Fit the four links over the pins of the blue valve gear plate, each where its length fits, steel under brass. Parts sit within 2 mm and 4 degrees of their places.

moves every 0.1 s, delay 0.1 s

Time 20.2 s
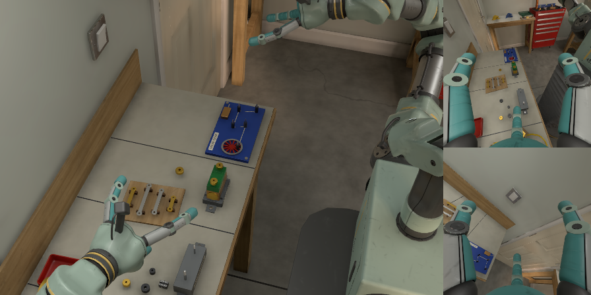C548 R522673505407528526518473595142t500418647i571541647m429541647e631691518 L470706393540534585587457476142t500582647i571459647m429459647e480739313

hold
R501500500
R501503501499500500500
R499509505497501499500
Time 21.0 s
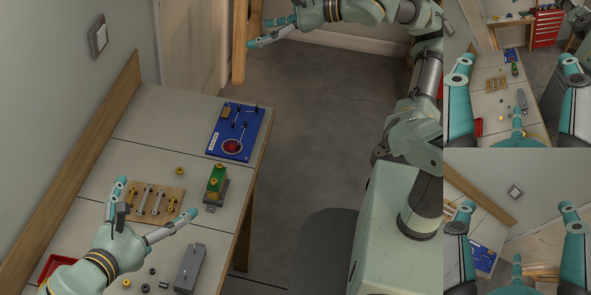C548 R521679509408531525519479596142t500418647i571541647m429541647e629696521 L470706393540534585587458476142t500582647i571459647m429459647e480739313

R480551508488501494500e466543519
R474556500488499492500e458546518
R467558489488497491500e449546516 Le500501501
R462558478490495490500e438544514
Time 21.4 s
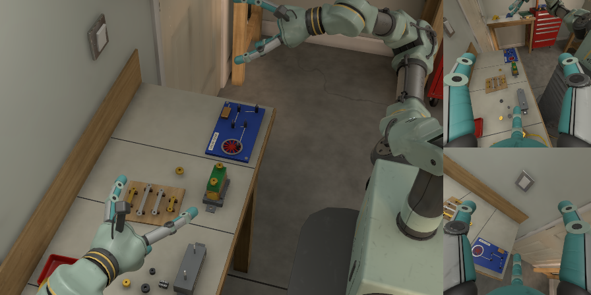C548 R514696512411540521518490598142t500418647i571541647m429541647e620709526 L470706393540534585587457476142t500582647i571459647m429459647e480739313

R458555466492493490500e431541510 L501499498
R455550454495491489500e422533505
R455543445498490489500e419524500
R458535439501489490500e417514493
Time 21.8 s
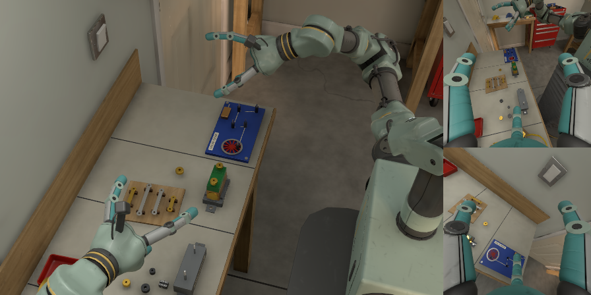C548 R500714501415551510510498599142t500418647i571541647m429541647e600722530 L470706393540534585587457476142t500582647i571459647m429459647e480739313

R463528436504489491500e421506489
R469522437506490492500e427498486
R474517440507490493500
R480513446508491494500
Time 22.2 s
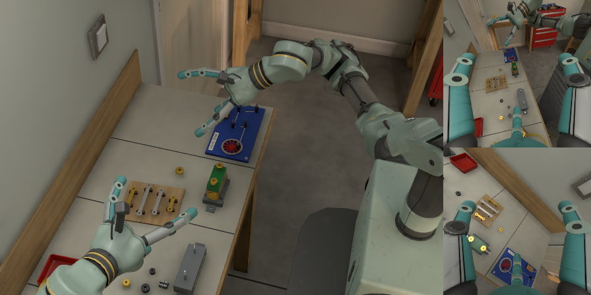C548 R487725479420560502497492600142t500418647i571541647m429541647e570725526 L470706393540534585587457476142t500582647i571459647m429459647e480739313

R485509454508493495500
R490506463507494497500
R493504473506496498500
R497502483
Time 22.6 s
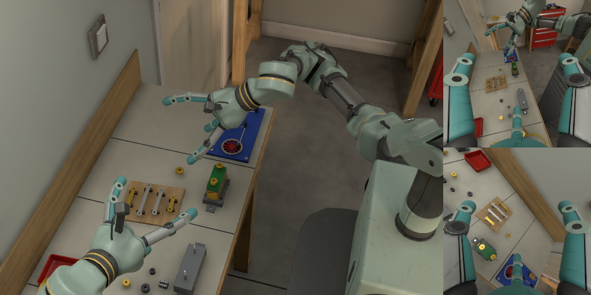C548 R483728467423563502490485598142t500418647i571541647m429541647e559722522 L470706393540534585587457476142t500582647i571459647m429459647e480739313

hold
hold
hold
hold
hold
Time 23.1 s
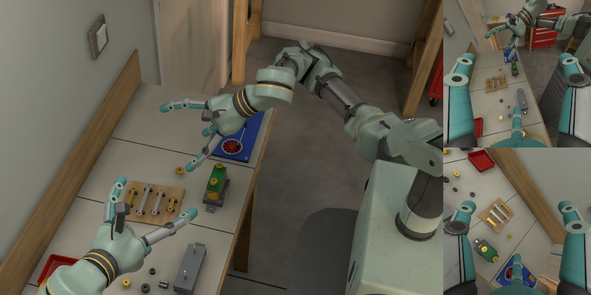C548 R482728464423564502489483598142t500418647i571541647m429541647e554720520 L470706393540534585587457476142t500582647i571459647m429459647e480739313

hold
R501498499
R502497499
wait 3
R495505498497502497500t500502500i499499500m501499500
R490512496493506495500t500510500i492495500m508495500
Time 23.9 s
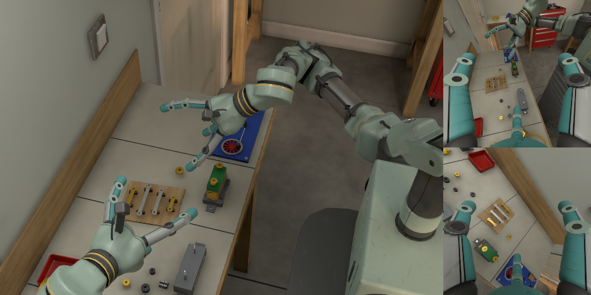C548 R483728464423564502489483598142t500418647i571541647m429541647e554720520 L470706393540534585587457476142t500582647i571459647m429459647e480739313

R485521495488511491500t500512500i490494500m510494500e483509491
R483527494484516490500t500510500i491495500m509495500e483508491
R484529495481520489500t500507499i491495499m509495499e484507491
R486529496480522489500t500506500i491495500m509495500e485506491
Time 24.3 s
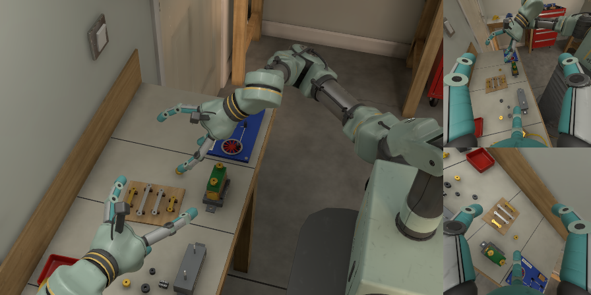C548 R479734463429570502497494600124t500430647i561535647m439535647e550722518 L470706393540534585587457476142t500582647i571459647m429459647e480739313

R488527497479524490500t500505500i491495500m509495500e486504490
R489525498480526491500t500506500i490494500m510494500e487502491
R489523498480527492500t500507500i490494500m510494500e489503493
R490522498481528494500t500508500i490494500m510494500e488502491
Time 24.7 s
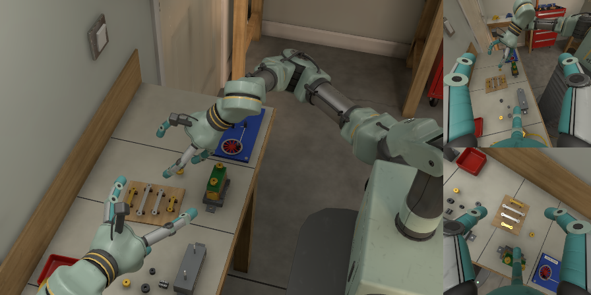C548 R474743462438578502523515596103t500437647i550529647m450529647e546723515 L470706393540534585587457476142t500582647i571459647m429459647e480739313

R490520498482529495500t500508500i490494500m510494500e490501494
R491518498482530497500t500508500i490494500m510494500e490503493
R491518498483530498500t500508500i489494500m511494500e490502493
R492517498483530498500t500508500i489494500m511494500e490504492
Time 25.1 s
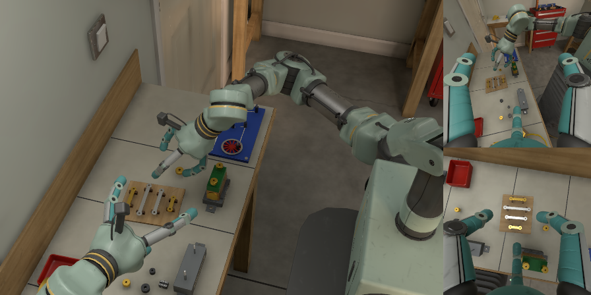C548 R471750462444583504552531579077t500447647i538522647m462522647e543723513 L470706393540534585587457476142t500582647i571459647m429459647e480740313

R492516498483530498500t500512500i489494500m511494500e489502491
R492516498483530497500t500512500i489494500m511494500e488503490
R492516498484530493500t500512500i489494500m511494500e486498489
R492516498485529489500t500512500i489494500m511494500e483496487
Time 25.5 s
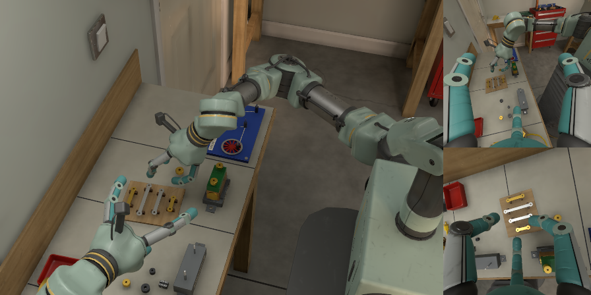C548 R468756461448585506575542551049t500460647i525515647m475515647e540724511 L470706393540534585587458476142t500582647i571459647m429459647e480739313

R492514498486527486500t500513500i495497500m505497500
R493515498488526483500t500513500i495497500m505497500
R493514499489525480500t500512500
R493514499490525478500t500505498i490494496m510494496
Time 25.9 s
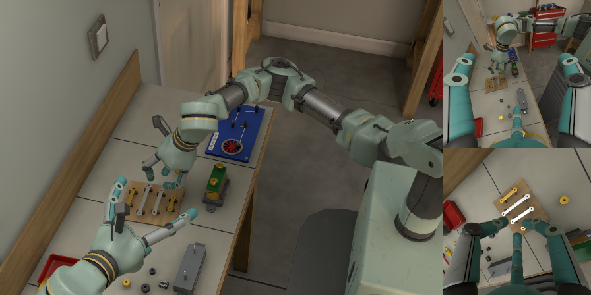C548 R465763461465594506593533515023t500478647i516509647m484509647e533723505 L470706393540534585587457476142t500582647i571459647m429459647e480740313

R494516499491524477500t500503499i499499499m501499499
R494518498492523478500t500502500
R495521499494516482500
R497522499497510487500
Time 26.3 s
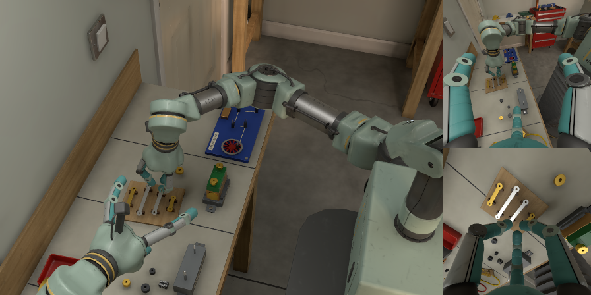C548 R464768461488599503599512490014t500482646i512507646m488507646e527722499 L470706393540534585587457476142t500582647i571459647m429459647e480740313

R499516500499504492500
hold
hold
hold
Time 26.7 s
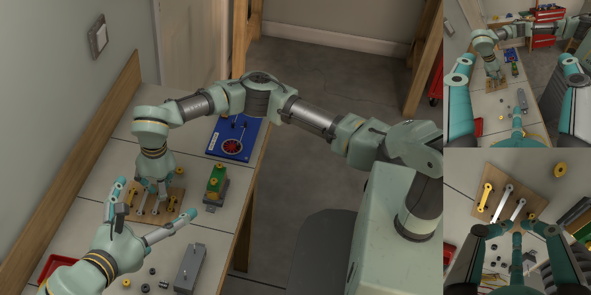C548 R463773460500600501598500482016t500484646i514508646m486508646e524724495 L470706393540534585587457476142t500582647i571459647m429459647e480740313

hold
R501499500
R501500500
R501502500
R501504500
R501505501
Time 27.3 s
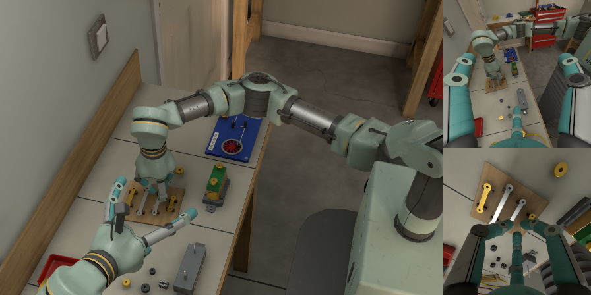C548 R463774460500600501598500482016t500484646i514508646m486508646e524724495 L470706393540534585587457476142t500582647i571459647m429459647e480740313

R500506501
R500506501
R501506501499500500500
R501506500
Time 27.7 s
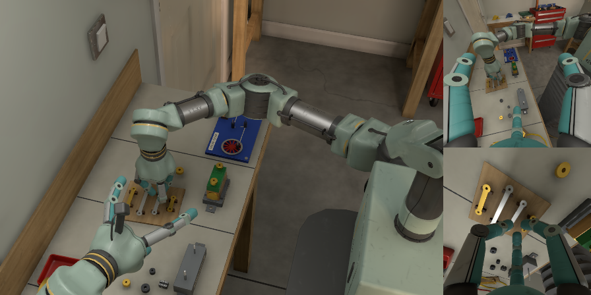C548 R463776461500600501598500482016t500484646i514508646m486508646e524725495 L470706393540534585587457476142t500582647i571459647m429459647e480740313

R501506501
R501507501
R500507501
R501506501
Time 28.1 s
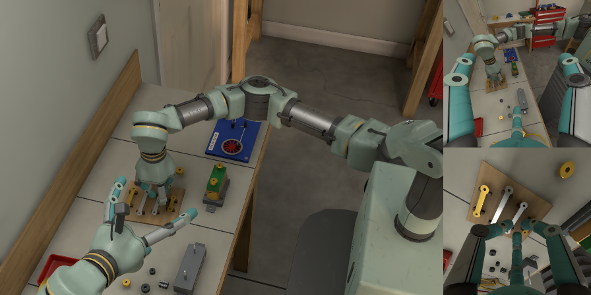C548 R462779461501600500598499482016t500484646i514508646m486508646e524727495 L470706393540534585587457476142t500582647i571459647m429459647e480740313

R501505500
R501505500
R501505500
R501505500
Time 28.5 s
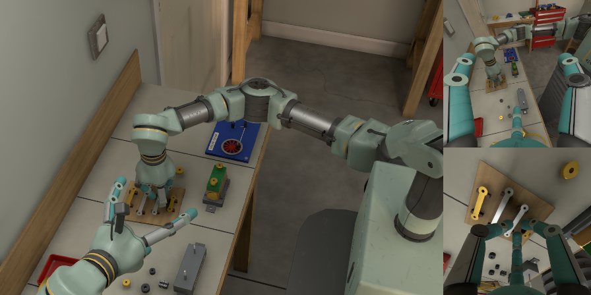C548 R462781461500600500598500482016t500484646i514508646m486508646e524728495 L470706393540534585587457476142t500582647i571459647m429459647e480740313

R501505500
R501504500
hold
hold
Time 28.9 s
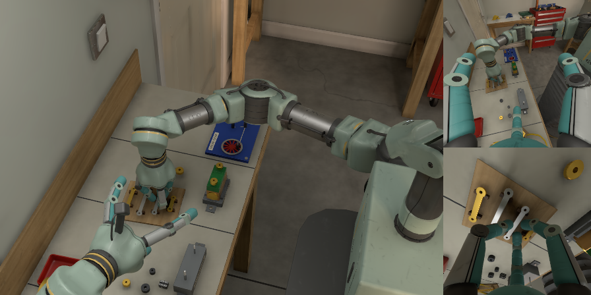C548 R462783461501600500598499482016t500484646i514508646m486508646e524730495 L470706393540534585587457476142t500582647i571459647m429459647e480740313

hold
hold
Rt500505500i496498500m504498500
hold
Rt500505500
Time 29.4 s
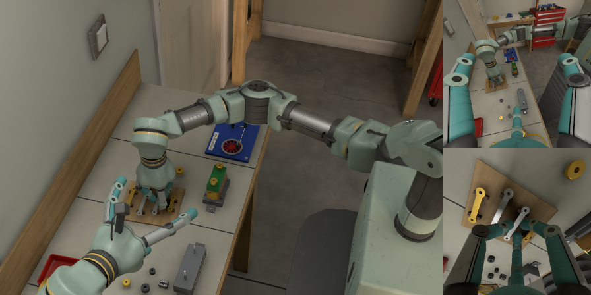C548 R462783461500600500598500482012t500486647i512507646m487507646e524730495 L470706393540534585587457476142t500582647i571459647m429459647e480740313

Rt500505500i496498500m504498500
Rt500499500i496498500m504498500
Rt500499500i496497500m499500500
Ri495496500
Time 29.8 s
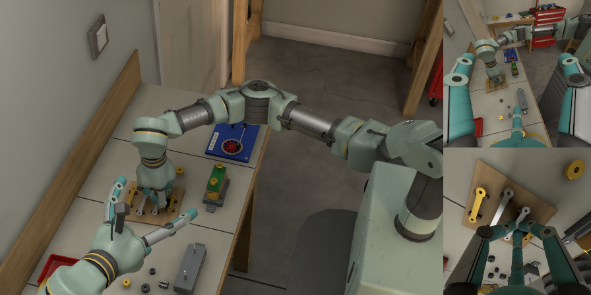C548 R462783461500600500598500482006t500488647i509506647m491506647e524730495 L470706393540534585587458476142t500582647i571459647m429459647e480740313

Ri496497500
Rt500507497i493495495m508495496
hold
R502494501500500501500t500507497i494495495m509495496
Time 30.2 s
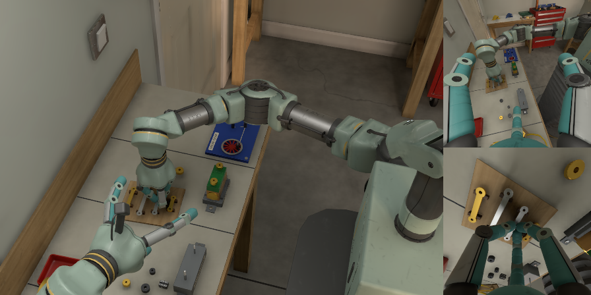C548 R462783461500600500598500482001t500490646i505504646m492505646e524730495 L470706393540534585587458476142t500582647i571459647m429459647e480740313

R503485502t500506497i493495495m509495496
R509474510501500505500i492495494m509495495
R517466520503500511500t500508496i491494494m510494494e522491526
R526465532505501519500i490494493m511494493
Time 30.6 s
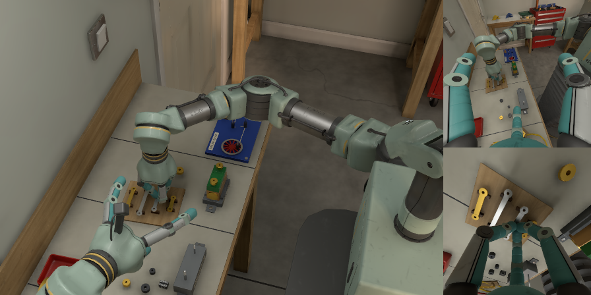C548 R463778463498600500598502482000t500490646i505504646m493504646e525728496 L470706393540534585587457476142t500582647i571459647m429459647e480740313

R532469541508501527500t500509495i489493492m512493492
R537475548511502530500t500510495i488492492m513493492
R540481553514502531500t500511494i487492491m514492491
R544484557514503525500t500512493i486491489m514492490
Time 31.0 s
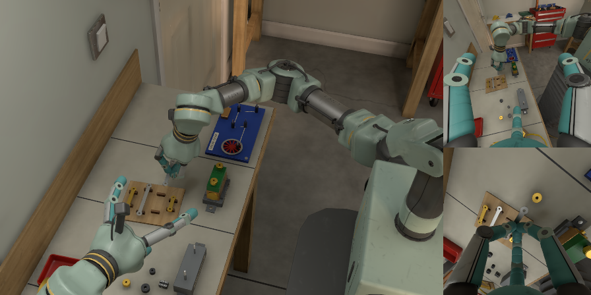C548 R472769476470595510593531482000t500490646i505503646m494504645e541728511 L470706393540534585587458476142t500582647i571459647m429459647e480740313

R547487562513504515500t500513493i485491489m515491490
R549489567510505505500t500513492i484490488m516491489
R550493570509505499500t500514492i483490487m517490488
R549496571504505492500t500515491i482489486m518490487
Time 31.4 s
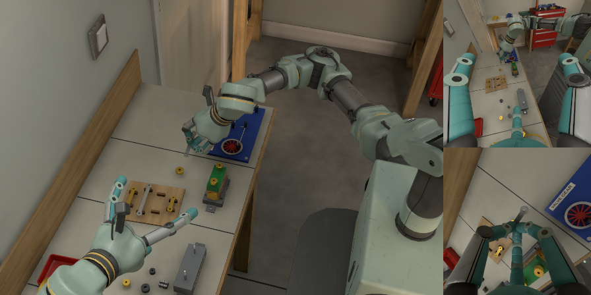C548 R486765497456586524586549484000t500490646i505503645m494504645e564727524 L470706393540534585587458476142t500582647i571459647m429459647e480740313

R547499568498504484500t500516490i481489485m519489486
R542500565491504477500t500517490i480488484m519489485
R538502560484503473500t500517489m520488484
R535505555480502474500t500518489i479487483m521487484
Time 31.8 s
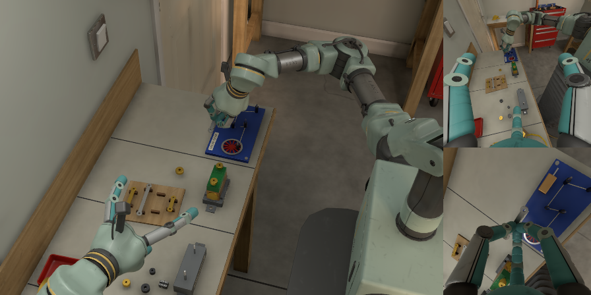C548 R502766521476595521593528478000t500490646i505503645m494504645e582722529 L471706393540534585587458476142t500582647i571459647m429459647e480740313

R532507550480501477500t500519488i478487481m522487482
R529511543483501483500i477486481m523486482
R523514532489500489500t500520487i476486479m524486480
R516513521t500521486i475485478
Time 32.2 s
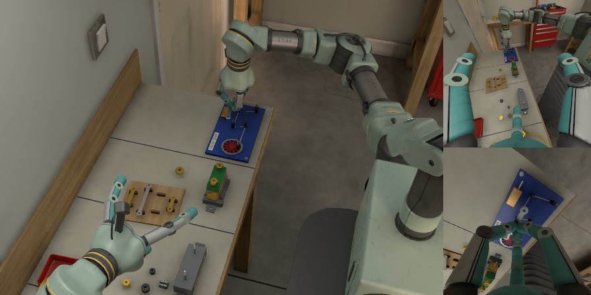C548 R511769534496600503596504473000t500490646i505503645m495504645e583721529 L470706393540534585587457476142t500582647i571459647m429459647e480740313

Rt500522486m525485479
R504503504500500499500i474484477m525485478
hold
hold
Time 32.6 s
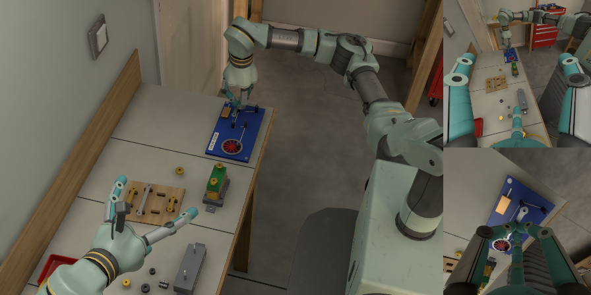C548 R514772539500600500596500473000t500491646i505504645m495504645e584721529 L470706393540534585587458476142t500582647i571459647m429459647e480740313

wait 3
R500498498
R500497497
hold
hold
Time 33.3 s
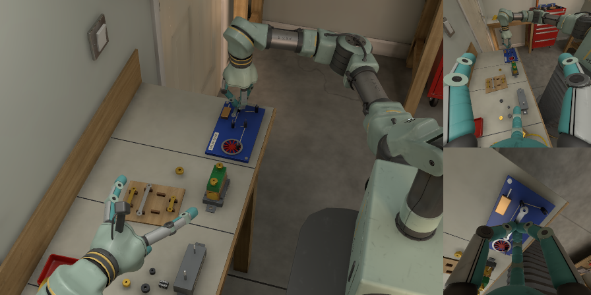C548 R513772538500600500596500474000t500491646i505504645m495504645e583721529 L470706393540534585587457476142t500582647i571459647m429459647e480740313

hold
hold
R501500499500500501500
R501502499499500502500
R501504499
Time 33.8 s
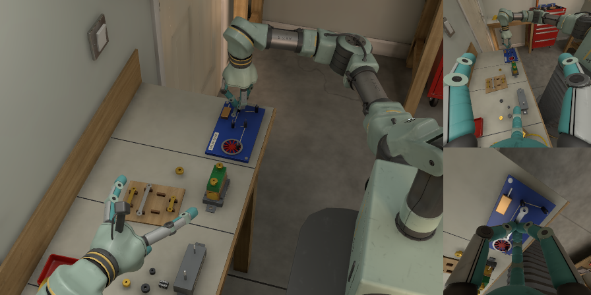C548 R513772538500600500596500474000t500491646i505504645m495504645e583721529 L470706393540534585587457476142t500582647i571459647m429459647e480740313

R501506499499500503500
R500506499499500503500
R500506499
R500506499
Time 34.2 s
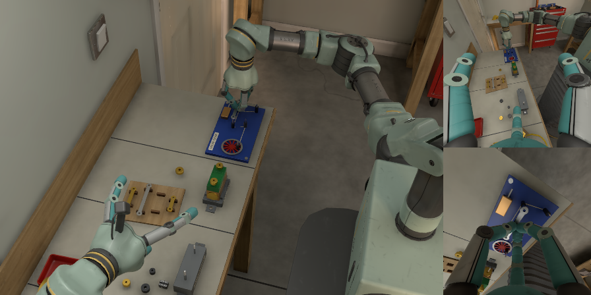C548 R513775538497600499596503473000t500491646i505504645m495504645e585722529 L470706393540534585587457476142t500582647i571459647m429459647e480740313

R501506499
R501506499
R501506499
R501506498
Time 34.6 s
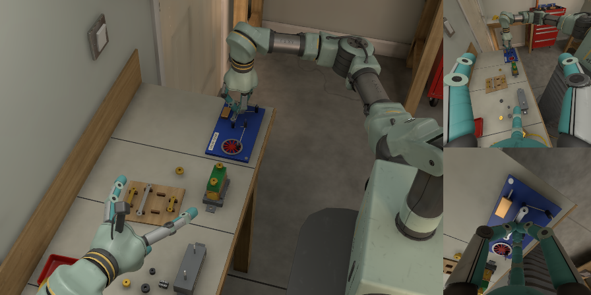C548 R513777538496600498596503474000t500491646i505504645m495504645e585723529 L470706393540534585587457476142t500582647i571459647m429459647e480740313

R501505498
R501505498
R501503499
hold
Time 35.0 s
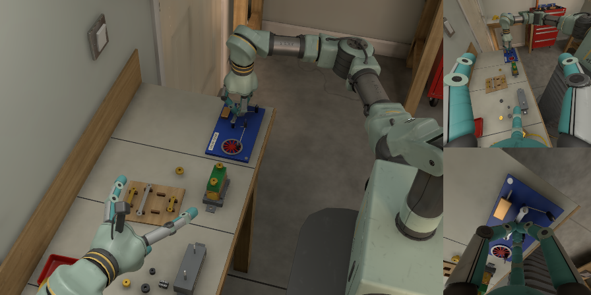C548 R513779538496600498596503473000t500491646i505504645m495504645e586724529 L470706393540534585587457476142t500582647i571459647m429459647e480740313

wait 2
Rt500520487i477486480m523486481
Rt500511493i487492489m513492490
Rt500499499i502500499m498500499
Rt500494501i509504501m492504502
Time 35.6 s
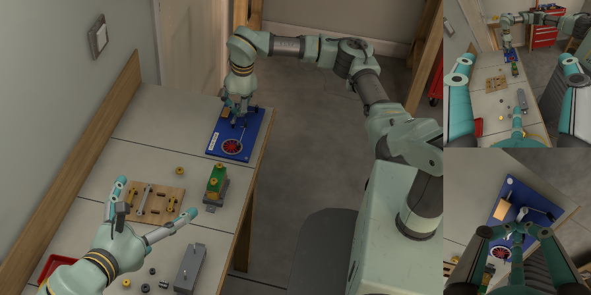C548 R513780538496600498596503474000t500490646i505504645m494504645e586724529 L470706393540534585587457476142t500582647i571459647m429459647e480740313

Rt500493501
Rm494504502
Ri503502501
hold
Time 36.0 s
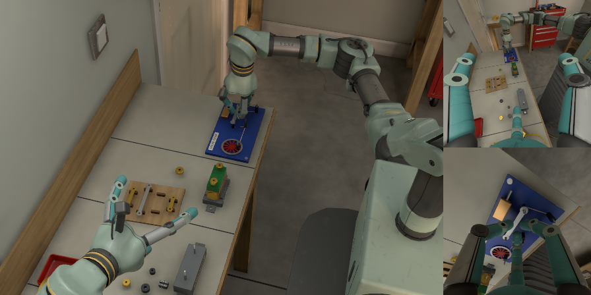C548 R513780538496600498596503473015t500484646i513507646m487507646e586724529 L470706393540534585587457476142t500582647i571459647m429459647e480740313

R500495498t500501500
R498487495t500501500
R493478489502500502500
R486471478507500505500
R478470467512500511500
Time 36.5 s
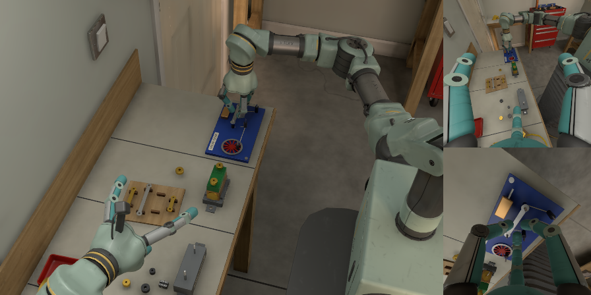C548 R512777537496600499596504473016t500484646i514508646m486508647e585724529 L470706393540534585587457476142t500582647i571459647m429459647e480740313

R472474458518500516500
R468478453521499521500
R466483449521499525500
R462487445517498525500
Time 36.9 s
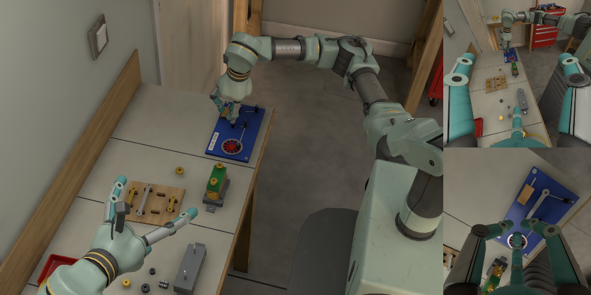C548 R504769527482597515595521476016t500484646i514508646m486508647e584723529 L470706393540534585587457476142t500582647i571459647m429459647e480740313

R457490440509497521500
R453492436502496515500
R450495434498495510500
R449498434495495506500
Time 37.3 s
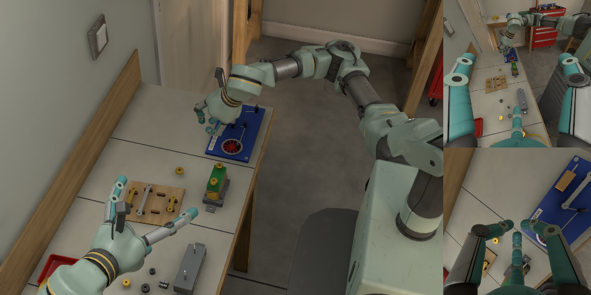C548 R490766509459587527587546483016t500484646i514508646m486508647e575726527 L471706393540534585587458476142t500582647i571459647m429459647e480740313

R449501434493495503500
R450503436491495496500
R453505441488496487500
R456508446487497478500
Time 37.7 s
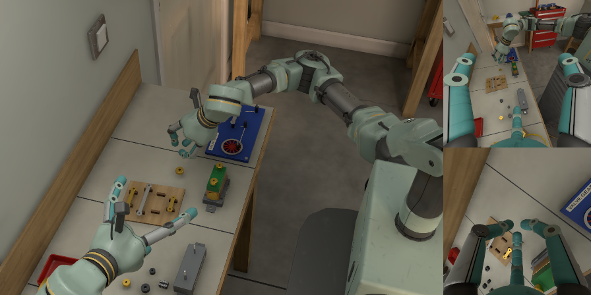C548 R474766489455587519586548484016t500484646i514508646m486508647e555728520 L470706393540534585587457476142t500582647i571459647m429459647e480739313

R460510451487498472500
R463514454489498471500
R467519459491498473500
R474523466494499478500
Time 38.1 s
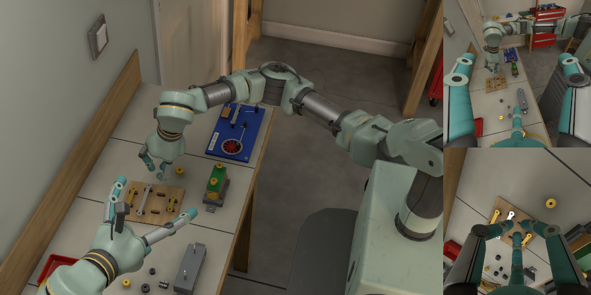C548 R459771470483599504597517482016t500484646i514508646m486508647e527724499 L470706393540534585587457476142t500582647i571459647m429459647e480740313

R483524477496500486500
R491521487
hold
R500506498500500499500
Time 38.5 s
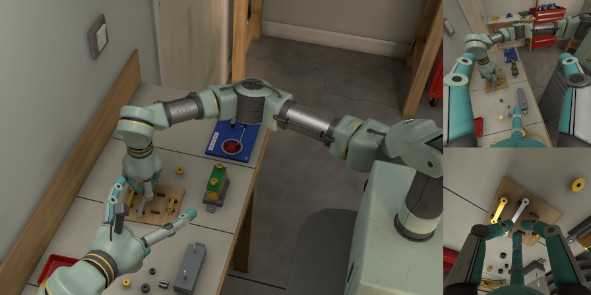C548 R454778463499600500598501482016t500484646i514508646m486508647e520725490 L470706392540534585587457476142t500582647i571459647m429459647e480740313

hold
R501500500
hold
hold
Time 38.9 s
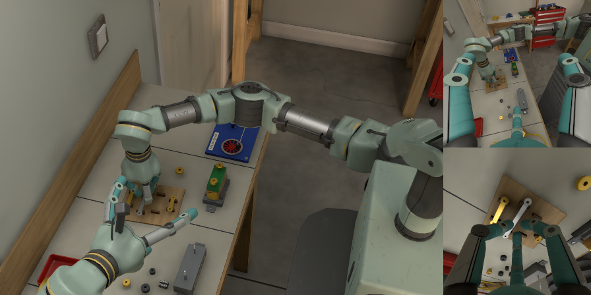C548 R453780463500600500598500482016t500484646i514508646m486508647e519726488 L470706393540534585587458476142t500582647i571459647m429459647e480740313

hold
R501502501
R501504501
R501506501
R501505500
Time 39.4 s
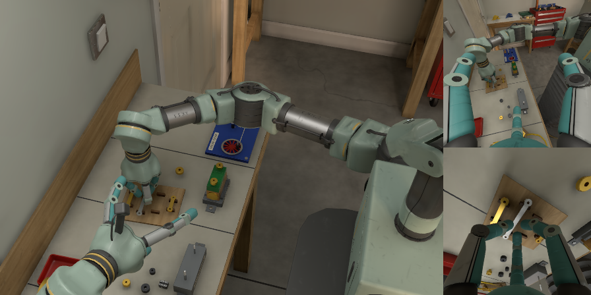C548 R453780463500600500598500482016t500484646i514508646m486508647e519726488 L470706393540534585587457476142t500582647i571459647m429459647e480740313

R501505500
R502504500
R502503500
hold
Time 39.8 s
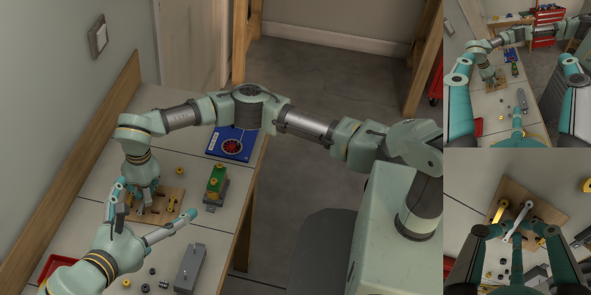C548 R453782463500600500598500482016t500484646i514508646m486508647e519727488 L470706393540534585587457476142t500582647i571459647m429459647e480740313

hold
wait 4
R502499501
hold
hold
